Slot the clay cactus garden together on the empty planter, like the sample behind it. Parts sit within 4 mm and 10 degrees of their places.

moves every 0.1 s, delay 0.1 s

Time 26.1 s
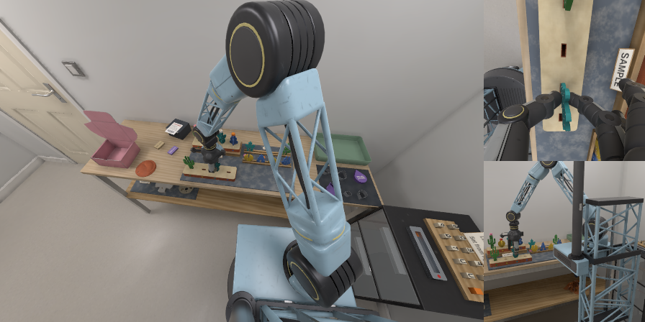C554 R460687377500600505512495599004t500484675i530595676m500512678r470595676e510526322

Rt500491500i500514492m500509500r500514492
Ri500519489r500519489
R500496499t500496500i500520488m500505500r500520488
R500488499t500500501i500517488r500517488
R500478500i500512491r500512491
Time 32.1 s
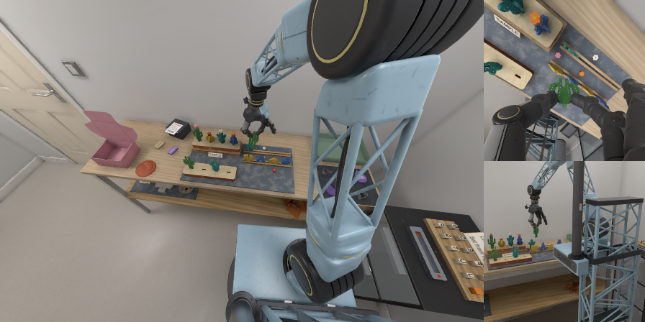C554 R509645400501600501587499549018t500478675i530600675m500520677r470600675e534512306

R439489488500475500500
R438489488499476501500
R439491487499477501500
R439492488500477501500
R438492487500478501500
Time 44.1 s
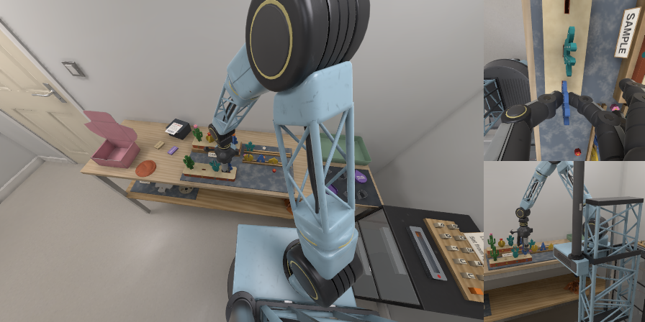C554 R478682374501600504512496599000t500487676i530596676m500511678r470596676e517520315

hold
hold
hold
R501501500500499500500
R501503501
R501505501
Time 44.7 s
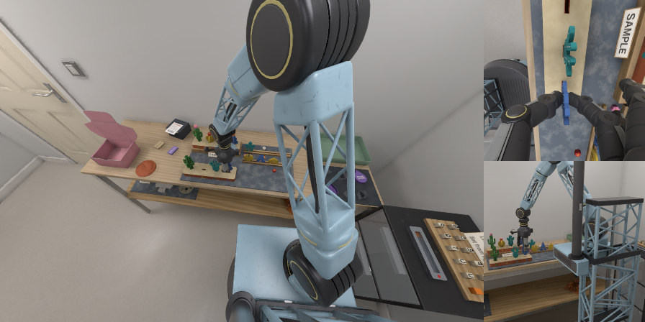C554 R478682374501600504512496599000t500487676i530596676m500511678r470596676e518520316

R501506500
R501506500
R500505500
R500504500
R500503500
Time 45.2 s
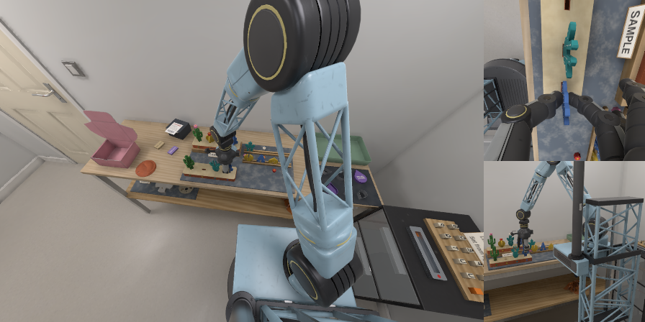C554 R478685374501600504511496599000t500487676i530596676m500511678r470596676e516521318

R500502500
R500503500
R500504500
R500505500
R500505500
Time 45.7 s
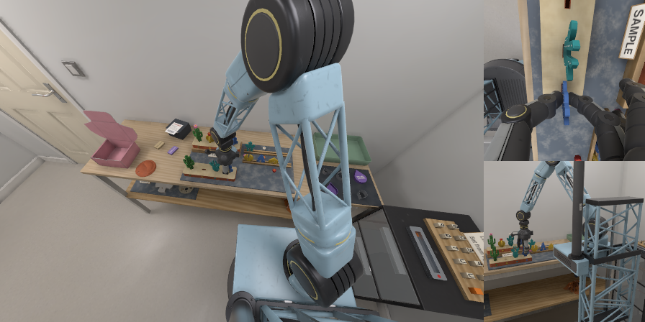C554 R478687374501600504512496599000t500487676i530596676m500511678r470596676e515522319

R501504499
hold
hold
R500501500
Rt500510496i500499500m500484493r500499500
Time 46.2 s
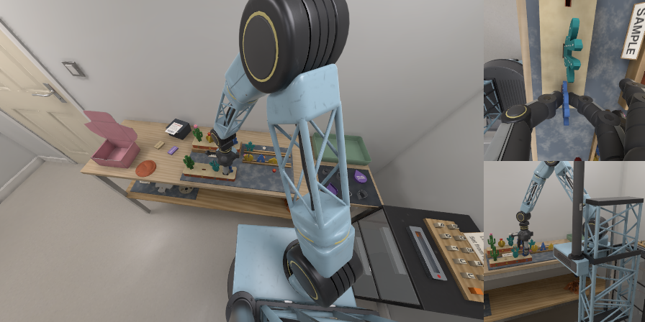C554 R478689374501600504512495599000t500488675i530596676m500511678r470596676e515523320

Rt500504498m500492497
Rt500499500i500501500m500500501r500501500
R500502500i500501500m500501500r500501500
hold
Rt500499500m500501499
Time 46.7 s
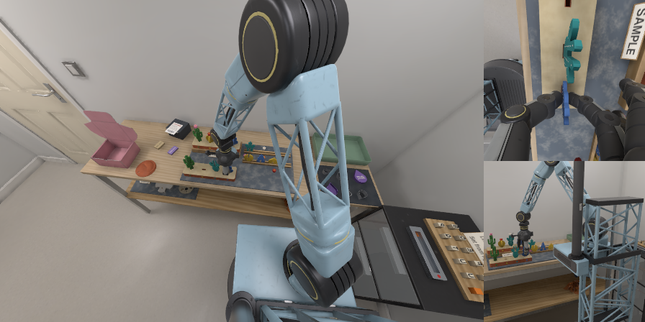C554 R478689374501600504512496599003t500486676i530596676m500513679r470596676e515523320

Rt500498500m500501500
Rt500494500i500505497m500506500r500505497
Rt500491500i500515491m500507500r500515491
Rt500494500i500521487r500517490
Ri500516490r500516490
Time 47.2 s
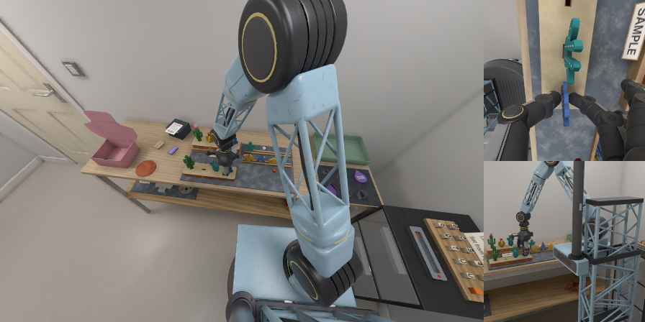C554 R478689374501600504512496599012t500482676i530601674m500517678r470601674e515523320

R501497500t500499500i500514490m500501500r500515489
R501489500i500509492r500511491
R500480499i500507494r500508493
R500472499
R501467501
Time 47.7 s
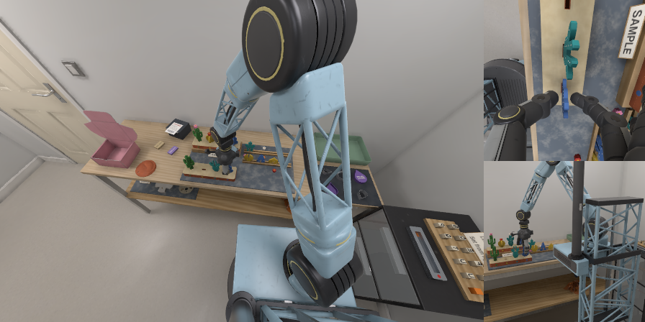C554 R478685374501600504511496599019t500478676i530622659m500520678r470622659e517521317

R504465502i500501499r500501499
R510467505500505500500t500498500m500502500
R525475511500518500500t500494500m500505500
R537484517499530500500t500491500m500508500
R539492518498536501500t500492500m500508500
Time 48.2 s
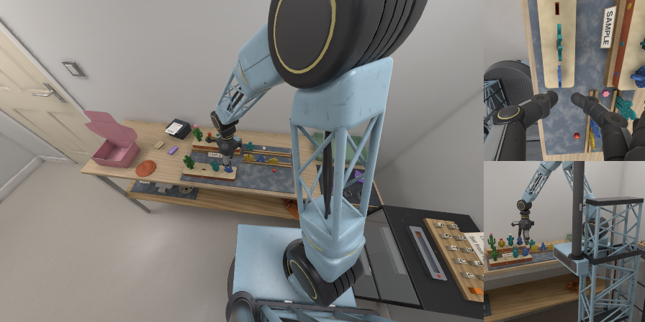C554 R484668377501600505523495597022t500477676i530624657m500522678r470624657e525514307

R536497517498537501500
R534500515499537500500
R533501514499537500500
R533502514500537500500
R533504516500537500500
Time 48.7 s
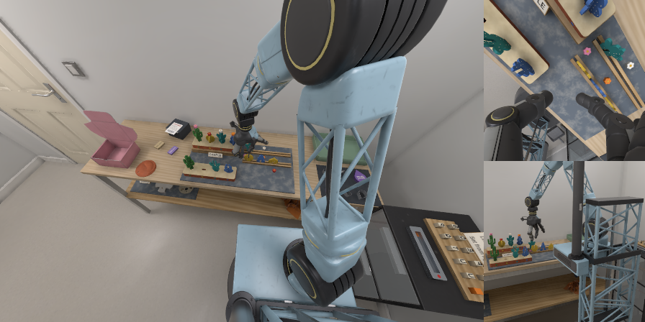C554 R503666386501600501580498559037t500469676i530624657m500530679r470624657e527514309

R534506516500537501500
R536509516500535501500
R534514514500529501500
R528517512500521500500
R516517507500510500500
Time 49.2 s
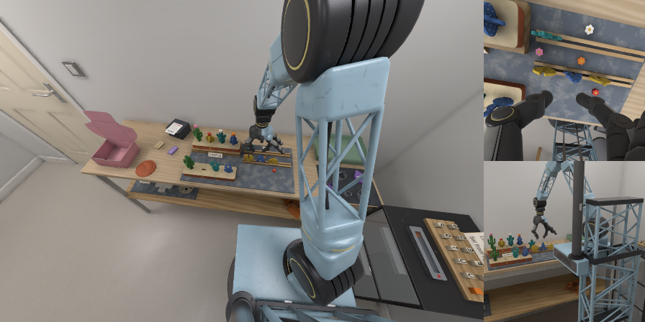C554 R521670394500600500600500497038t500469676i530624657m500530679r470624657e527517315

R506513503
R501507500
R500502500
hold
hold
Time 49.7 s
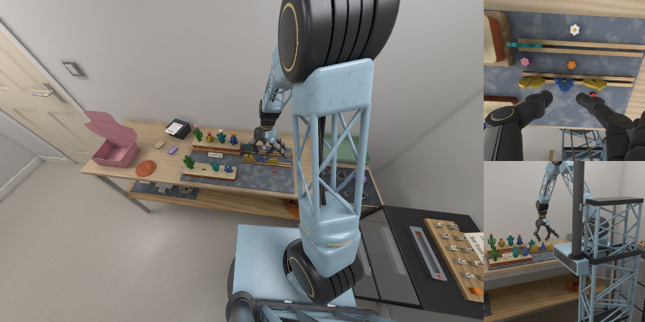C554 R525676396500600500599500488038t500469676i530624657m500530679r470624657e527520321

R500506500
R501513500
R501520500
R500522500t500502500m500497500
R499518500t500505500m500494500
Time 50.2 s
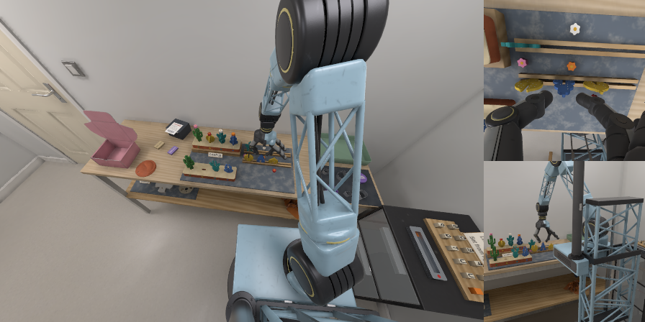C554 R526681396500600500599500489038t500469676i530624657m500530679r470624657e526522324

R500511499
R501505499t500505500m500494500
Rt500505500m500494500
Rt500505500
Rt500501500m500498499
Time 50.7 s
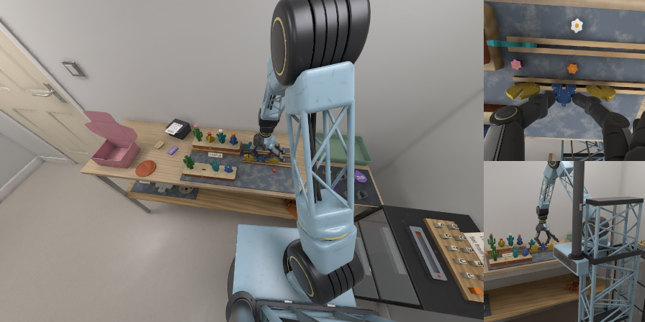C554 R526687396500600500599500489025t500474676i530624657m500522679r470624657e526525328

Rt500504498i500498502m500493497r500498502
Rt500508497i500494505m500486494r500495504
R500498500t500511496i500493506m500482493r500493506
R500492500i500492506r500492506
R499485500i500492506r500492506
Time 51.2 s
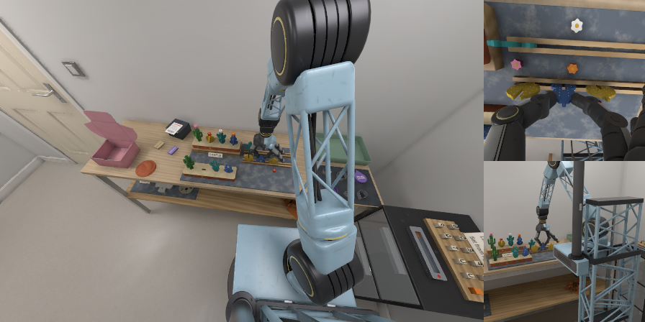C554 R526687396500600500599500489019t500477675i530620661m500519677r470620660e526524327

R497477499500497500500i500492506r500492506
R494471497500492500500i500492505r500492505
R484465492500481499500i500492505r500492505
R474463488500471499500i500492505r500492505
R468468486500465500500i500492505r500492505
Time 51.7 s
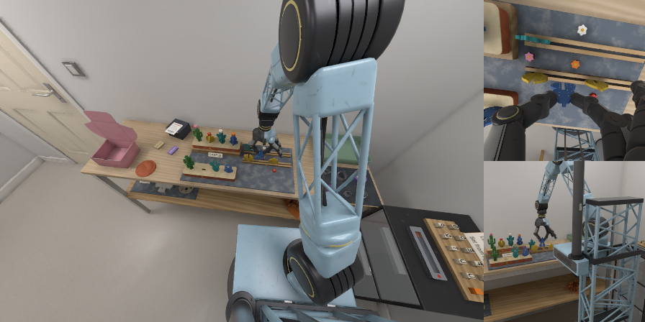C554 R522673395500600500600500503019t500477675i530608669m500519677r470608669e527518317

R468475486499463500500i500492505r500492504
R468480486499463500500i500492504m500484494r500491504
R466483485499464500500
R466485484499464500500
R465487485500463500500i500497501r500498501
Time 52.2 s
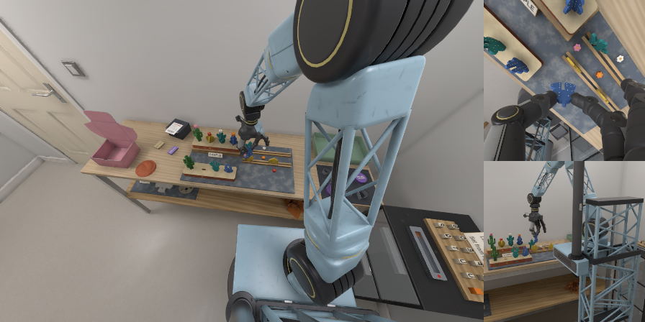C554 R505660386501600500575499566019t500477675i530597675m500519677r470597675e530512306

R462489483500464500500
R460490482500466500500
R461494483499472500500
R465499484499480500500
R477506490500490501500
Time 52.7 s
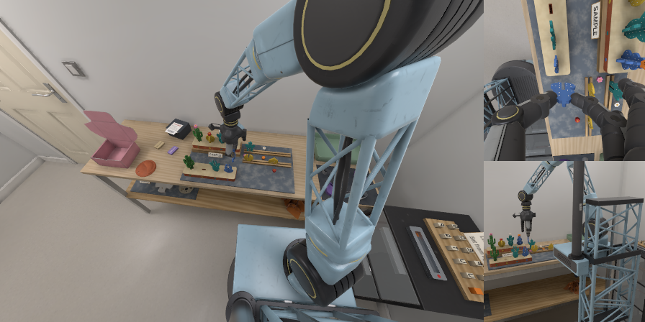C554 R484654377501600501521499598019t500477675i530594676m500519677r470595676e529510301

R490510496500497501500
R498507499
hold
hold
R501500500
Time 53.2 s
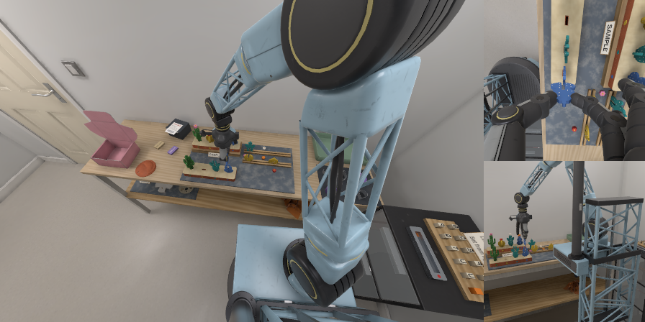C554 R478657374501600500511500599019t500477675i530594676m500519677r470595676e527511302

hold
hold
R500502500501500500500
R499504501502500500500
R499508501
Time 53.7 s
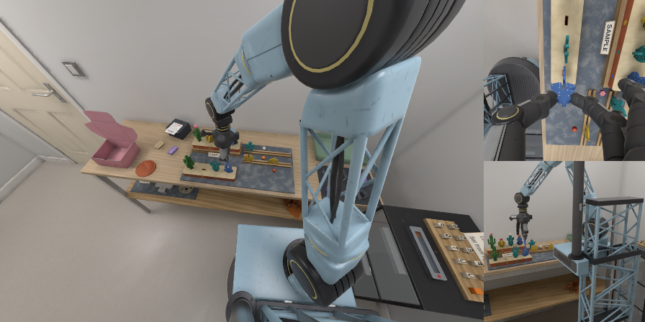C554 R478657374501600501512499599019t500477675i530594676m500519677r470595676e527511302

R500511500
R501518500
R500522500
R500520500
R500516500
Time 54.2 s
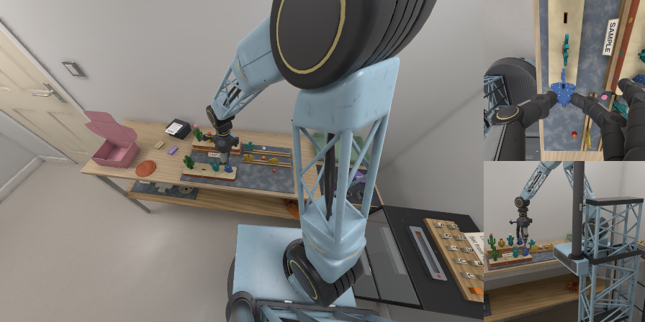C554 R478665374501600502511498599019t500477675i530594676m500519677r470595676e524514306

R501514500
R500516500
R500519500
R500520500
R501515500
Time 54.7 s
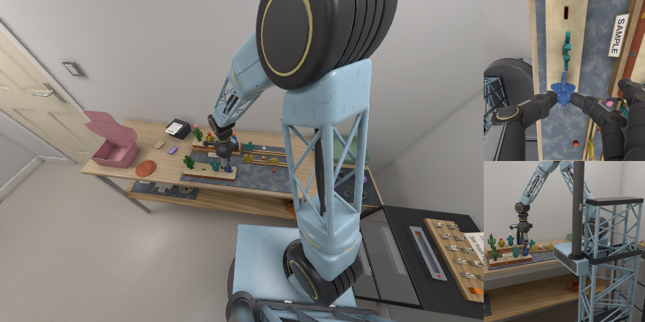C554 R478675374501600502512498599019t500477675i530594676m500519677r470595676e520517312

R500509500
hold
hold
hold
R500501500t500505498m500492497
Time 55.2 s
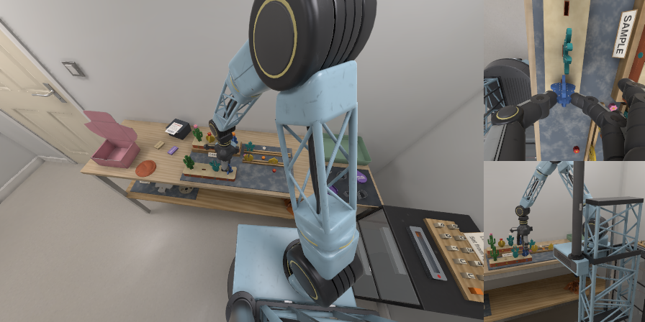C554 R478679374501600502512498599019t500477675i530594676m500519677r470595676e518519315

Rt500501500m500499500
Rt500499500m500501500
Rt500499500
Rt500499500m500501500
Rt500498500i500502499m500501500r500502499
Rt500495500i500504498m500506500r500504498
Rt500492500i500515492m500507500r500516491
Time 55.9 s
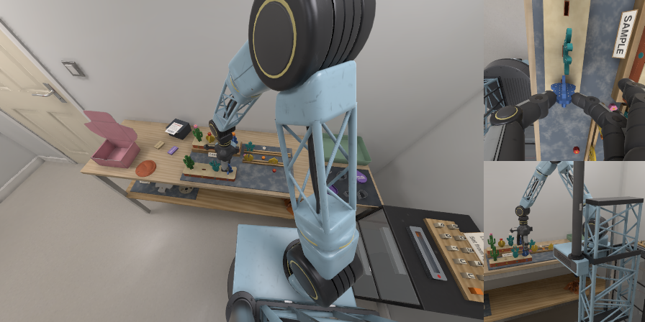C554 R478680375501600502512498599024t500475676i530595676m500522678r470595675e518519315

Rt500494500i500520489r500520489
R501497500t500497500i500520488r500517490
R501489500i500516489m500502500r500515490
R501479500i500510492r500510492
R504470503i500506494r500508494
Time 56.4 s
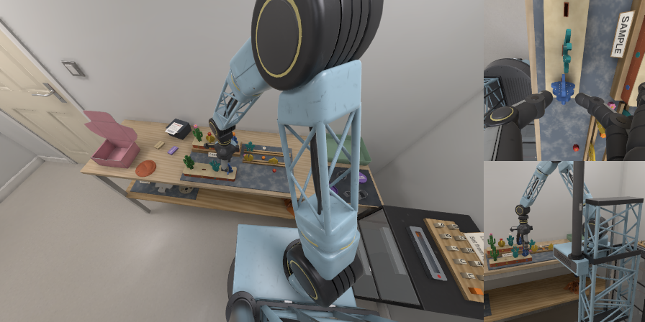C554 R478676374501600502512498599037t500469676i530620662m500529678r470619662e519518314

R512469509t500502500i500504496m500498500r500504496
R528479523t500504500m500495500
R542493535499500500500t500504500r500501499
R549507540498500500500t500504500m500495500
R547516538t500504500m500495500
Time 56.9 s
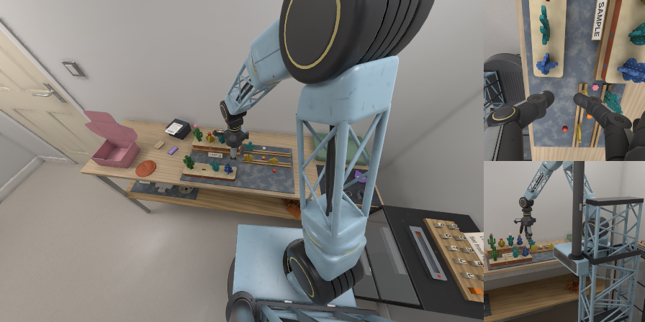C554 R491666386500600501511498599030t500472676i530624657m500525678r470625657e528515311

R539523531499500500500t500504500
R528524522t500500501m500499500
R515522511t500503499i500498502m500494498r500498502
R505515504t500501500i500501500m500499500r500500501
R500508500t500503499i500500501m500497499
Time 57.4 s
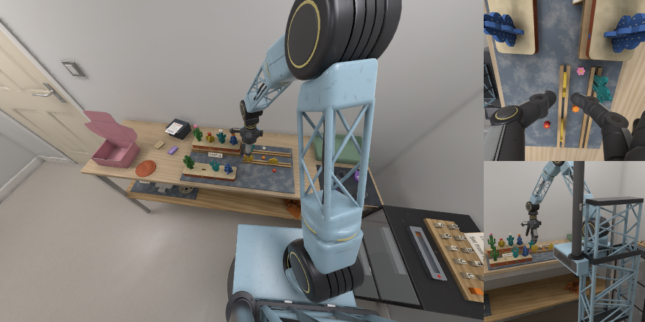C554 R507678398500600499511501599021t500475676i530624657m500519677r470624657e532522326

Rt500506498i500495504m500492497r500496503
Rt500501501i500499500m500502501r500500499
R500499500t500501500i500500499m500499500r500501499
Rt500498501i500504497m500506502r500503497
hold
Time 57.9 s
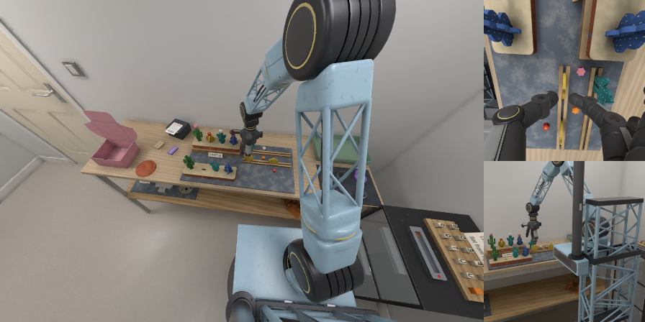C554 R507679399500600500511500599016t500478675i530623658m500517677r470620661e532523327

R500504500m500503501r500505496
R500509500r500503497
R501515500
R501518500r500505495
R500515500t500503500m500496500
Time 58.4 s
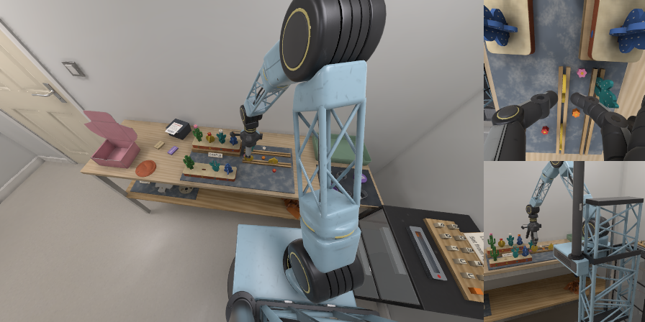C554 R507684399500600500511500599020t500477675i530625657m500520678r470618663e531524329

R500511499t500504500m500495500r500507494
R500506499m500495500
Rt500504500m500495500
Rt500504500m500495500
Rt500504500m500495500
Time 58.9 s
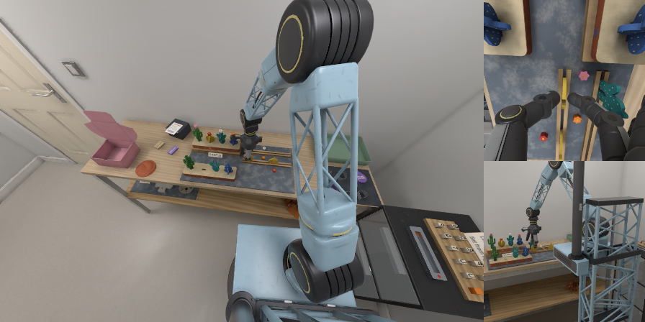C554 R507688399500600500511500599010t500481675i530625657m500515678r470623659e530527332

Rt500504500m500495500
Rt500504500m500495500
Rt500499500m500499499
Rt500503498i500498501m500493496r500500499
Rt500508496i500494505m500486493r500496503
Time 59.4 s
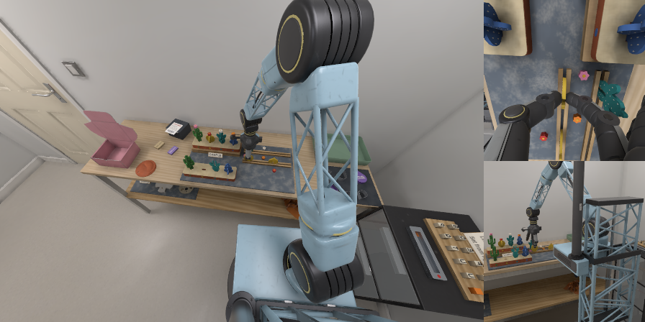C554 R507688399500600500511500599003t500484676i530625657m500511678r470623658e530527332

Rt500511495i500492506m500483492r500492506
Ri500492506r500492506
Rt500510496i500492506m500485493r500495504
Ri500492506r500498501
Ri500492505
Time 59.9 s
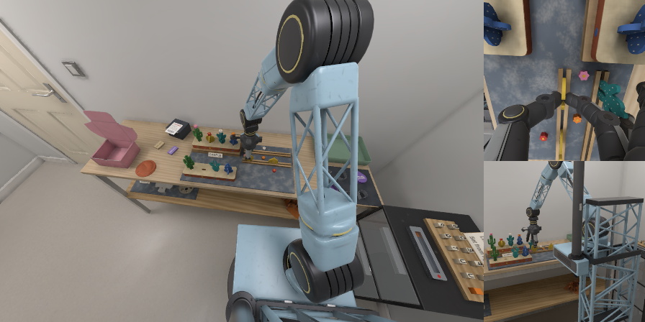C554 R507688399500600500511500599000t500485675i530614665m500509677r470609670e530527332

R500494500i500492505r500499500
R500487500i500492505r500495503
R499477499i500492505r500493504
R497470499i500492505r500493504
R488460497i500492504
